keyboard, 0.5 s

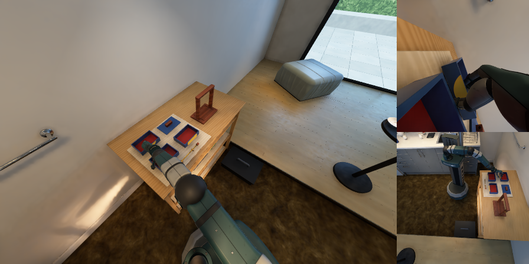R -322 777 478, -5 83 55, -86 -32 40, 19, tips 15 30 124, 21 64 126, 4 64 125. Base. Head 58 52. Camera 815, 0 79 61, 100 0 0

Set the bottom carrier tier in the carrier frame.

> x19 thumb 4 36 -13
